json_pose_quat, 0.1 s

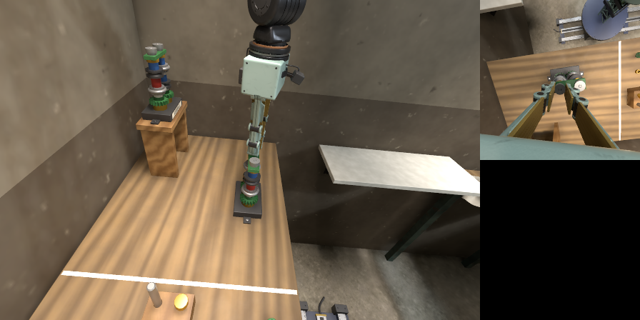R 735 167 217, 0 -1 -100, -70 71 -1, 27. Base. Camera 301 462 566, 68 -39 -62, -44 -89 8
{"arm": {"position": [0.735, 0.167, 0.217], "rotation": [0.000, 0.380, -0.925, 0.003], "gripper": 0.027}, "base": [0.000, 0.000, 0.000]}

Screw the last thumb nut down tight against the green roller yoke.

{"arm": {"position": [0.735, 0.167, 0.216], "rotation": [0.001, 0.242, -0.970, 0.003], "gripper": 0.013}}
